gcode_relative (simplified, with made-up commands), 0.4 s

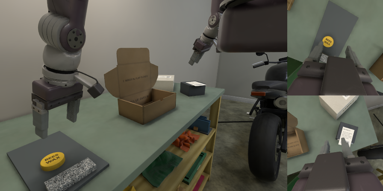R 364 -297 221, 52 -23 -83, -16 -97 17, 40. L 428 407 111, 32 10 -94, 31 -95 0, 75. Base. Camera 38 517 285, 62 -72 -30, -76 -65 -2

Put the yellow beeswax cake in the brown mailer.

T1 G91 G1 X-0.2 Y0.7 Z0.3
T2 G91 G1 X-2.3 Y23.1 Z-32.8 A0.3 B-0.5 C2.6 S75.1
